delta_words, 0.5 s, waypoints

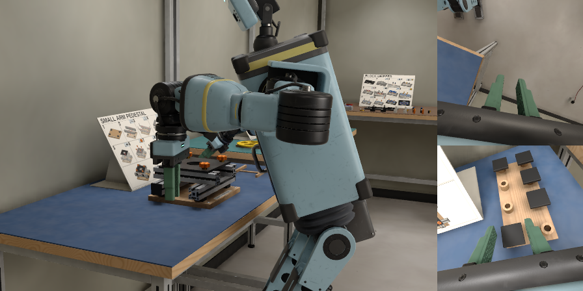R -54 467 2368, -62 69 37, 51 0 86, 48. L -98 313 1164, 0 100 0, -24 0 -97, 22. Base. Camera 525, 0 17 98, 100 -1 0

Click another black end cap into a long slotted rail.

R left 1 down 20 near 1 tipaway 0 L right 0 B500500500
